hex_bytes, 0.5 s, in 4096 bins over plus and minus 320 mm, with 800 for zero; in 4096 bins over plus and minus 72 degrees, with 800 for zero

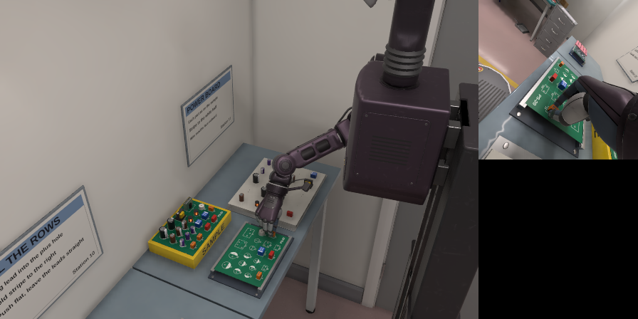R 68 956 957, -1 100 -3, -48 -3 -88, 0, tips 14 29 104, 14 45 105, 6 38 53, -9 36 47, -18 35 42. Base. Camera 1792, -2 59 81, 100 3 0

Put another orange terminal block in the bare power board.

7FE8028147FE8037AAFF5800800800800800800800800800800800800800800800800800800
